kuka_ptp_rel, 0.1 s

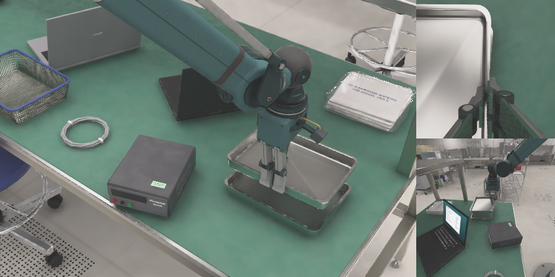R joints 68 37 135 0 91 -115, 346 -779 118, -1 1 -100, -74 67 1, 3. Torso joints 172. Camera -558 -482 1004, 76 -12 -63, -13 -99 2

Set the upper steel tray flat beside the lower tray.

PTP_REL {A1 -0.39, A2 0.83, A3 -0.75, A4 -0.01, A5 0.01, A6 0.39}
GRIP(0.0)
